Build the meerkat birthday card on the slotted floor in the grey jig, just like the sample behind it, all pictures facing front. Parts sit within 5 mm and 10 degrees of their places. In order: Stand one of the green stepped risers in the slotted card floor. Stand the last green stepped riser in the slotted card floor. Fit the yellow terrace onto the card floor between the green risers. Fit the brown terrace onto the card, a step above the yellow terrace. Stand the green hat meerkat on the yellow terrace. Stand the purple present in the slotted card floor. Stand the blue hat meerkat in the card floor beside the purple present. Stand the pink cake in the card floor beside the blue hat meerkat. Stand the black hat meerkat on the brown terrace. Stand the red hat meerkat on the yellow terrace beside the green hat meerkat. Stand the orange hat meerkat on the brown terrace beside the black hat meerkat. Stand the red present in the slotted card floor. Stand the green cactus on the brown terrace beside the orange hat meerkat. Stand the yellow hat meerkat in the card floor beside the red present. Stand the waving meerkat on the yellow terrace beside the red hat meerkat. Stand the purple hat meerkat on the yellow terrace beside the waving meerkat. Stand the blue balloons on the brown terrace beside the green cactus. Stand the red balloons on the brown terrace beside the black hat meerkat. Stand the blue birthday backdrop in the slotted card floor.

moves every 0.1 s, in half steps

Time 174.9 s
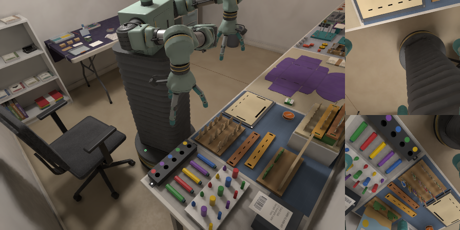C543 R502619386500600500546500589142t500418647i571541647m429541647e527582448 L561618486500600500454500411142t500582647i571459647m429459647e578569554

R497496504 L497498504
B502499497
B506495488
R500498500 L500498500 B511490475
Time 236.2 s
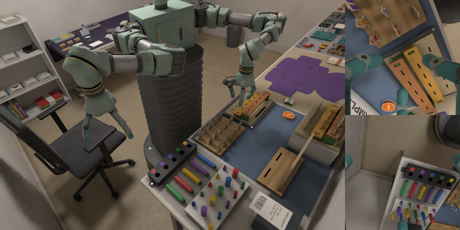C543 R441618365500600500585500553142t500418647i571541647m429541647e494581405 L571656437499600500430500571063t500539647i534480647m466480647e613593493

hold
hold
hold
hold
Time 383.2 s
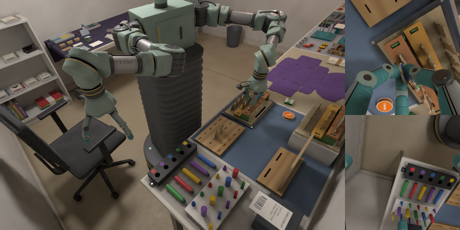C543 R440619365500600500585500553142t500418647i571541647m429541647e493581404 L587666440497600504430495571000t500509646i505496646m495496645e617594501

hold
hold
hold
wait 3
L496498499
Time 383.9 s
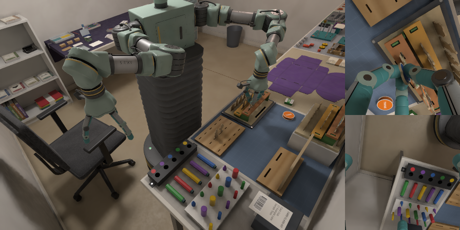C543 R440619364500600500585500553142t500418647i571541647m429541647e493581404 L587664440497600504430495571000t500509646i505496646m495496645e617593501

hold
hold
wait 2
L496496501498498502500
L496496501493498507500
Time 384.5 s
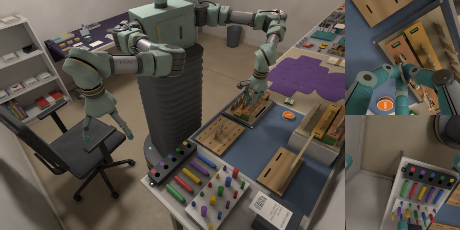C543 R440619364500600500585500553142t500418647i571541647m429541647e493581404 L587664440497600504429495571000t500509646i505496646m495496645e617593501

L495496503492498509500
L497500504
L498502502
L498504500
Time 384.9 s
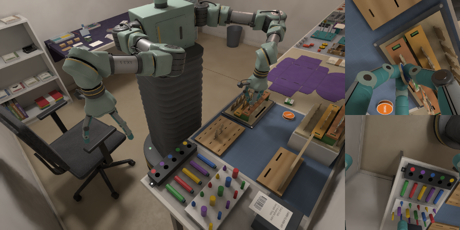C543 R440619365500600500585500553142t500418647i571541647m429541647e493581404 L586665440493600500429495570000t500509646i505496646m495496645e618595504

L498504500
L498506502
L499508504
L499510504
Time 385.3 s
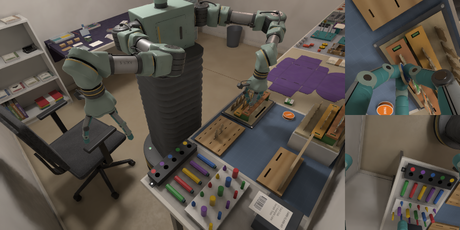C543 R440619364500600500585500553142t500418647i571541647m429541647e493581404 L586666439493600500429495570000t500509646i505496646m495496645e618596503

L501510504
L501512504
hold
hold
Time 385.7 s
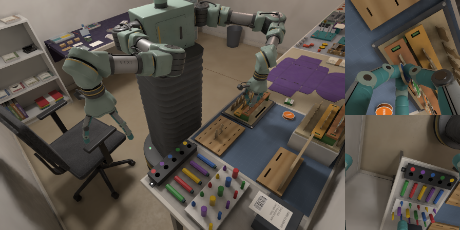C543 R440619364500600500585500553142t500418647i571541647m429541647e493581404 L586668440493600500429495570000t500509646i505496646m495496645e618597504

hold
Lt500488494i486508491m513509491
Lt500495498i495503497m505504497
Lt500501500i501500500m499500500
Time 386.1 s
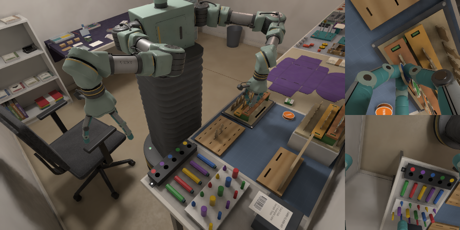C543 R440619365500600500585500553142t500418647i571541647m429541647e493581404 L586668440493600500429495570000t500510647i506496646m495495646e618597504

Lt500502500i502499500m498499500
Lt500503500i502499500m497499500
Lt500503499i503498499m497498499
Lt500506499i506497500m494497500
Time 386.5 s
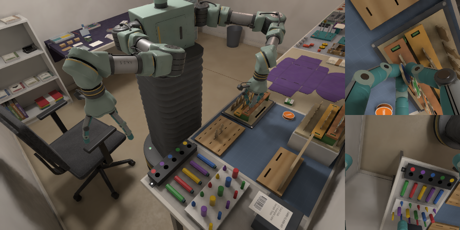C543 R440619364500600500585500553142t500418647i571541647m429541647e493581404 L587668440493600501429495570006t500513647i508494646m492494645e618597504

Lt500504500i506497501m494497501
Li505498501
Lm497499501
hold
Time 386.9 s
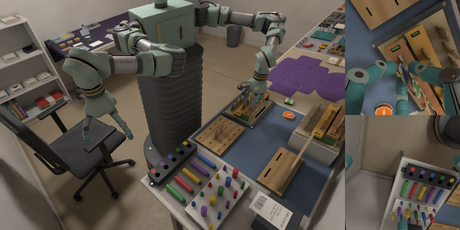C543 R440619365500600500585500553142t500418647i571541647m429541647e493581404 L586668440493600500429495570018t500517647i514491647m486491646e618597504

Lm499500500
hold
L498496500
L498494500
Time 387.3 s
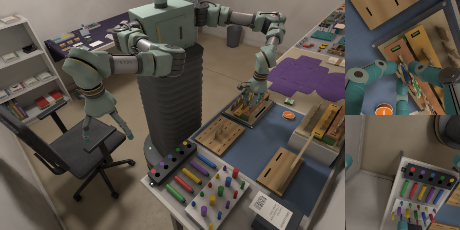C543 R440619364500600500585500553142t500418647i571541647m429541647e493581404 L586668440493600500429495570018t500518647i515491647m485491646e618597504

L498482502
L500466502
L498442502
L496422499
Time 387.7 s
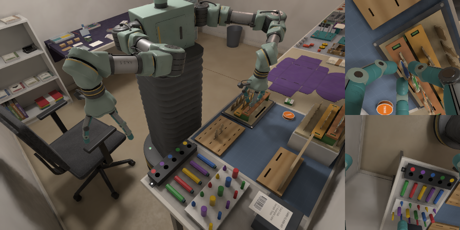C543 R440619364500600500585500553142t500418647i571541647m429541647e493581404 L587664440493600500429495570019t500518647i515491647m485491646e618594504

L485416493500500498500
L472424485
L450442471
L428460457502500498500
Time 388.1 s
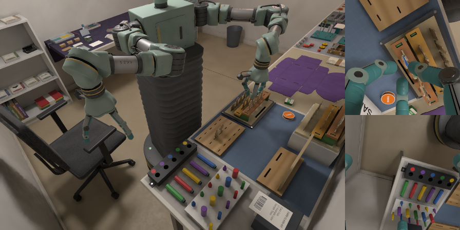C543 R440619365500600500585500553142t500418647i571541647m429541647e493581404 L583652438494600500429495570019t500518647i515491647m485491646e617587501

L408482444
L395502435502502498500
L390520432
L390534432502502498500
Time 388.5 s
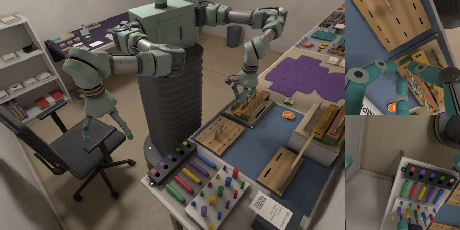C543 R440619364500600500585500553142t500418647i571541647m429541647e493581404 L567651427495600502429495571019t500518647i515491647m485491646e609587485

L397548438e424544402
L406562443500500498500
L425578455500500498500
L445588468
